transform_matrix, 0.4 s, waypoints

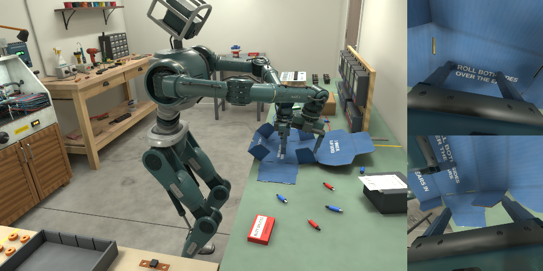R 545 -165 87, -25 0 -97, 97 -1 -25, 110. L 484 -21 15, 0 0 -100, -1 -100 0, 96. Base. Camera 515 -1284 607, -28 88 -39, 96 27 -8
right matrix: 0.007 0.967 -0.253 0.545 1.000 -0.008 -0.001 -0.165 -0.003 -0.253 -0.967 0.087; gripper: 0.110
left matrix: 1.000 -0.011 0.000 0.484 -0.011 -1.000 0.000 -0.021 0.000 0.000 -1.000 0.015; gripper: 0.096
base: 0.000 0.000 0.000

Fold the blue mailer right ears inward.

right matrix: 0.007 0.961 -0.275 0.497 1.000 -0.007 -0.001 -0.165 -0.003 -0.275 -0.961 0.101
left matrix: 1.000 -0.005 -0.001 0.485 -0.005 -1.000 0.003 -0.019 -0.001 -0.003 -1.000 0.002
